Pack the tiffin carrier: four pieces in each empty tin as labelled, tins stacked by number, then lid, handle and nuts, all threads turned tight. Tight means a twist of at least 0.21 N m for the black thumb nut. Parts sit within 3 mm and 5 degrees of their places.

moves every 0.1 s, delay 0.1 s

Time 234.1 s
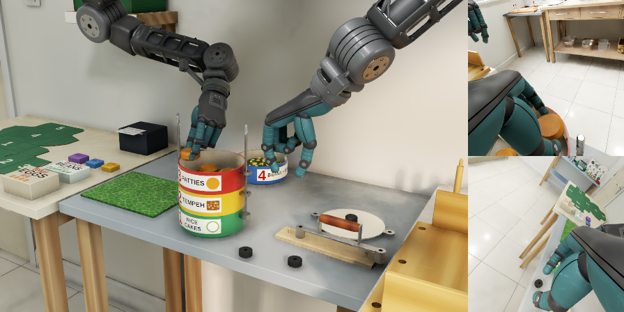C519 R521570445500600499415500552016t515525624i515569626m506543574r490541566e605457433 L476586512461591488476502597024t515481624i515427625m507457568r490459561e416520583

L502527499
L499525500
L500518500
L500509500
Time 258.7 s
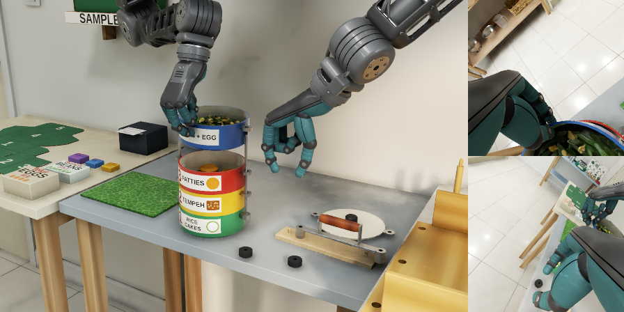C519 R521570445500600499415500552016t515525624i515569626m506543574r490541566e605457433 L476567497524594525556465575000t513461623i522450624m506448625r490457556e441523580

L500491500t505465480i498511495
hold
hold
Lt505465480i497509496
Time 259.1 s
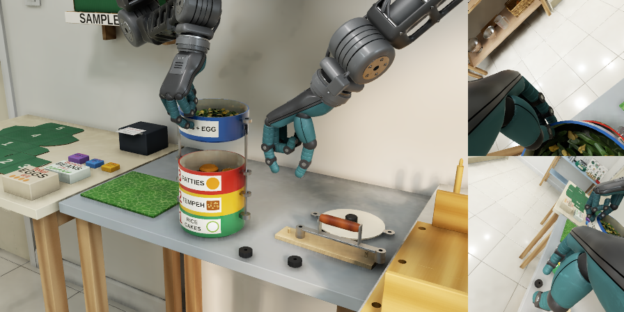C519 R521570445500600499415500552016t515525624i515569626m506543574r490541566e605457433 L476564497524594526556465575000t514462623i524450624m506449625r490457556e442523580

hold
L500499500499497499500
L500498500498493499500
L500498501497491499500
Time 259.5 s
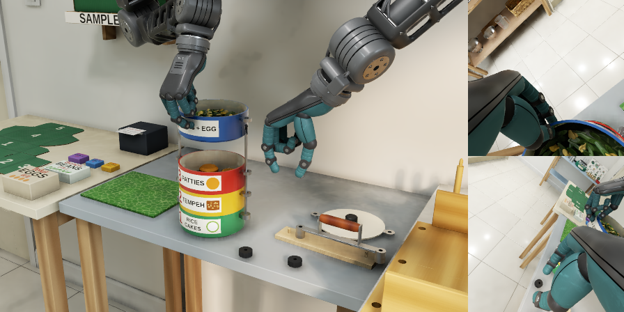C519 R521570445500600499415500552016t515525624i515569626m506543574r490541566e605457433 L476564497524594525555466576000t514461623i524450624m506449625r490457556e441522580

L500498501498492499500
L500499501499495499500
L500499500
hold
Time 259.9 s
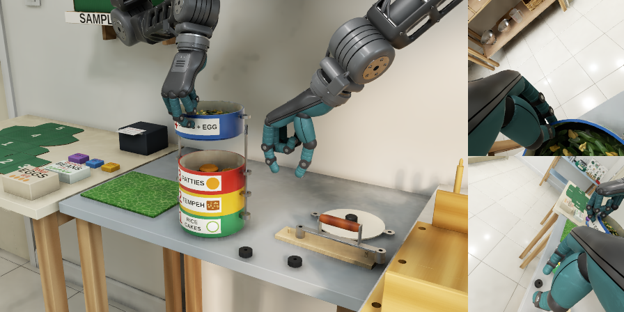C519 R521570445500600499415500552016t515525624i515569626m506543574r490541566e605457433 L476564498522595524546469583000t514461623i524450624m506449625r490457556e437522582

hold
L500499500502502499500
L501500500503503500500
L501501499503502500500t505465480i497511495m498518488
